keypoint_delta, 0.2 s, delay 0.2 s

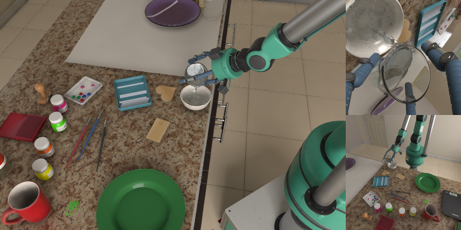R 57 755 807, -68 63 38, -62 -21 -75, 94. Camera 864, -1 77 63, 100 2 0

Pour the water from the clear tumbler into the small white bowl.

R501500499481489490513507512
